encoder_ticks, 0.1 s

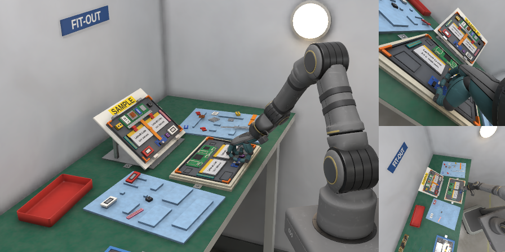R joints 87 30 5 111 67 28 -102, 213 -425 19, 6 4 -100, 79 -61 2, 1, tips 15 30 90, 16 49 91, 5 37 55. Torso joints 494. Base. Camera 559 901 764, -13 -90 -41, -99 15 -3
3038,2391,2110,3313,2805,2370,893,1,15,30,90,16,49,91,5,37,55,494,0,0,2048

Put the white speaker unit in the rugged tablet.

3030,2377,2103,3314,2790,2377,916,1,15,30,90,16,49,92,5,36,60,494,0,0,2048
